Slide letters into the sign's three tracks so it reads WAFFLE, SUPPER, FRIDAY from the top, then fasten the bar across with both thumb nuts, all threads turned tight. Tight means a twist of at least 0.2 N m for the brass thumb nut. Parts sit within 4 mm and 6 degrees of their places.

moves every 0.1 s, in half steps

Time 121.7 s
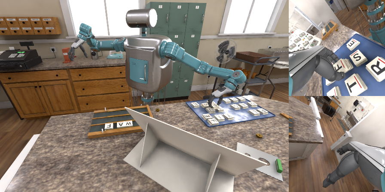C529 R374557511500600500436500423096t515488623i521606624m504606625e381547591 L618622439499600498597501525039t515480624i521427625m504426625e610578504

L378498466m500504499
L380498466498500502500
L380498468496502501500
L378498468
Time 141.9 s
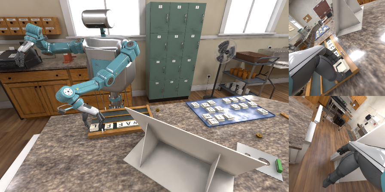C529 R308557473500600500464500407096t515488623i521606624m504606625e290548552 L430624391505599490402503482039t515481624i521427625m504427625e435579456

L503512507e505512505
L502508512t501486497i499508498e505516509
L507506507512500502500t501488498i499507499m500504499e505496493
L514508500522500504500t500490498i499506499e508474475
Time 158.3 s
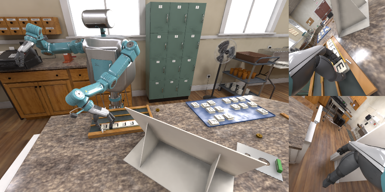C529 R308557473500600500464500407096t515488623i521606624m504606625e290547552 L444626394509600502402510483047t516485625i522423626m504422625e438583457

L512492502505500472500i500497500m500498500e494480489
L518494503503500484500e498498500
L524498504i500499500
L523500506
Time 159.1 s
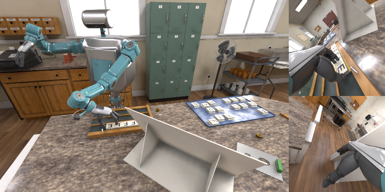C529 R308557473500600500464500407096t515488623i521606624m504606625e290548552 L451625395522598504404522483052t515487625i522420626m504420625e438585458

hold
hold
L502488500t500497500i499502500m500501500
L506476501500502500500t500493499i499505499m500502500e491498507
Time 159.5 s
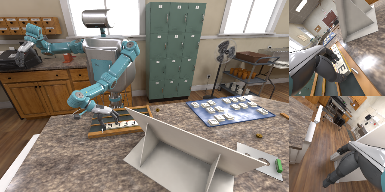C529 R308557473500600500464500407096t515488623i521606624m504606625e290548552 L451623395522597504404522483051t515487625i521422626m504421625e438585458

L529472511502508500500t500498500i500500499m500501500
L555476521504514503500i500498500
L586488532503522505500e549578547
L605498542505530505500e581590550
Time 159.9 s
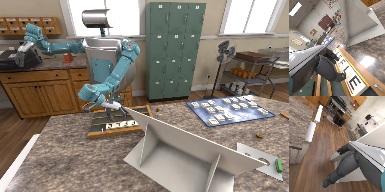C529 R308557473500600500464500407096t515488623i521606624m504606625e290548552 L465619400520598503402520496049t515485625i521421625m504421625e442594465

L612504545505532505500e599584551
L614502545505532505500e608568548
L614502545505534505500e605554550
L613502543505534505500e594540554
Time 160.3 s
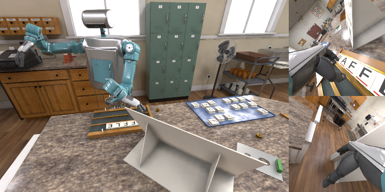C529 R308557473500600500464500407096t515488623i521606624m504606625e290548552 L487620408517599502403516519049t515485625i521421625m504421625e464610476

L613502543503532505500e586530557
L614500545504530503500e588522559
L614502545504532503500e594514560
L615502543503532505500e589506563
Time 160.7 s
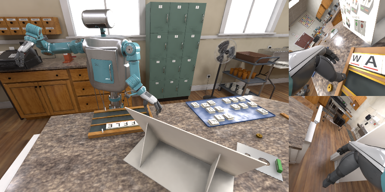C529 R308557473500600500464500407096t515488623i521606624m504606625e290548552 L514621419514599502411512545049t515485625i521421625m504421625e484615489

L615502543503532505500e581500564
L614502545503532505500
L612502545501532504500
L613502543501532504500
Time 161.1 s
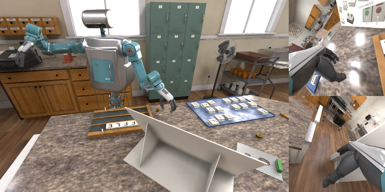C529 R308557473500600500464500407096t515488623i521606624m504606625e290548552 L539621428511599501424508565049t515485625i521421625m504421625e500614502

L615504543501532504500
L614502545501532506500
L612502545501532506500
L612502545501532504500
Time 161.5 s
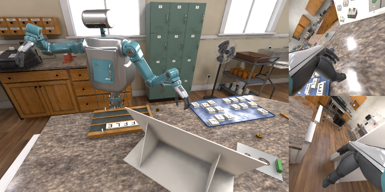C529 R308557473500600500464500407096t515488623i521606624m504606625e290548552 L561621436507600500440504580049t515485625i521421625m504421625e514607512

L612504545499532504500
L613504543499534504500
L613502543499534504500
L613502543500532502500
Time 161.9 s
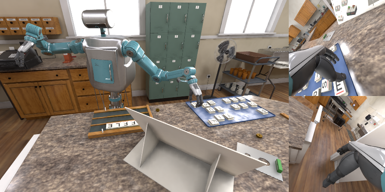C529 R308557473500600500464500407096t515488623i521606624m504606625e290548552 L588622446503600499464502593049t515485625i521421625m504421625e528597516

L607502542500530502500
L599502539500528502500
L584504534500524502500
L565504527500518500500
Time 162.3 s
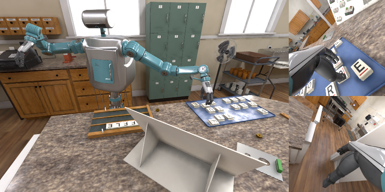C529 R308557473500600500464500407096t515488623i521606624m504606625e290548552 L608622453500600497483503599049t515485625i521421625m504421625e542581509

L538502516500512500500
L515502509
hold
hold
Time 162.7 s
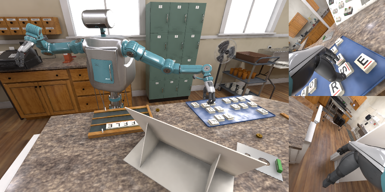C529 R308557473500600500464500407096t515488623i521606624m504606625e290548552 L611622455500600497487503599049t515485625i521421625m504421625e545574505

L500502500
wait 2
L500502500
L498516500
L498528500
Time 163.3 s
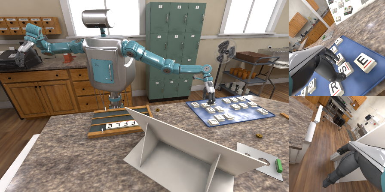C529 R308557473500600500464500407096t515488623i521606624m504606625e290548552 L611624455500600498487502599049t515485625i521421625m504421625e545575505

L500534500
L500532500t500497500i500503500m500503500
L500524500t500495500i500505500m500505500
L500516500t500495500i500505500
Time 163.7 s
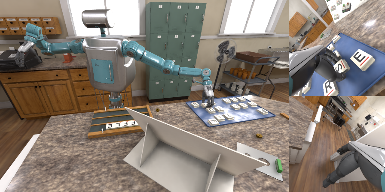C529 R308557473500600500464500407096t515488623i521606624m504606625e290548552 L611630455500600498487502599044t515483625i521424626m504424625e545576503

Lt500496499m500501500
Lt501485497i500509498m500504499
L500506500502500500500t502474493i500515496m501508498
L500502500t502474493i500517496m501509498
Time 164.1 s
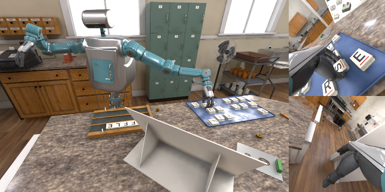C529 R308557473500600500464500407096t515488623i521606624m504606625e290548552 L611631455501600497487503599039t516480624i521426625m504426625e545576503

L500492502m500509498
L498480502t501477494i499515497m500509498
L490462496500502500500t501479495i499514497m500508498
L475456494500506500500t501482496i499512498m500507498
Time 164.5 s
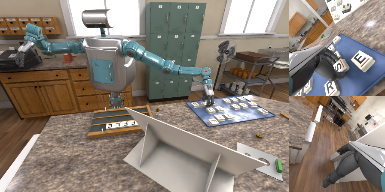C529 R308557473500600500464500407096t515488623i521606624m504606625e290548552 L610626455500600498487502599039t515479624i521426625m504426625e544577505

L440466484500514500500t501485497i499510498m500506499
L407484477500522500500t501486498i500509499m500505499
L389494470498526500500t501488498i500508499
L384498467498528502500t501488498
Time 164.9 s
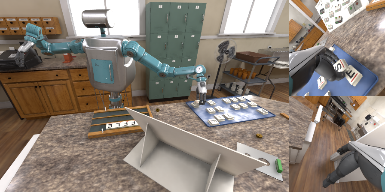C529 R308557473500600500464500407096t515488623i521606624m504606625e290548552 L593622450502600498501502600039t515480624i521426625m504426625e538587513

L382498466498530502500t501489498i500507499m500504499
L382498468498530502500t501490498
L382498468496528501500
L382498466496528501500
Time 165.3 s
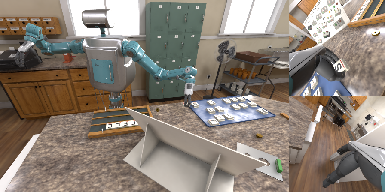C529 R308557473500600500464500407096t515488623i521606624m504606625e290548552 L568621444501600496522504598040t516480624i521426626m504426625e530595517

L382498466498530502500t500488498
L382498466498530500500t500487498i499508499m501505499
L382498466498528500500t501486498
L382496466498528502500i499509498e476520486
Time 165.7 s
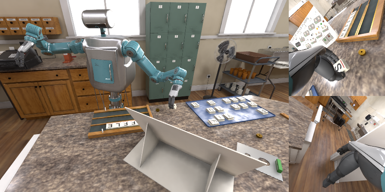C529 R308557473500600500464500407096t515488623i521606624m504606625e290548552 L542621437502600494542504591039t515480624i521426626m504426625e524600518

L384498467498530502500t501487498i500508498e479520478
L384498467498530500500t501489498
L382498466498528500500i500506499m500504499
L382498466498528500500
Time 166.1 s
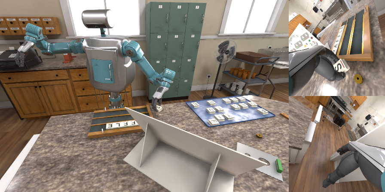C529 R308557473500600500464500407096t515488623i521606624m504606625e290548552 L517620430501600493560505580040t516481625i521426625m504426625e520604513

L384500469498528500500
L384500469498528500500e483512453
L384500467498528500500
L384500467498528500500
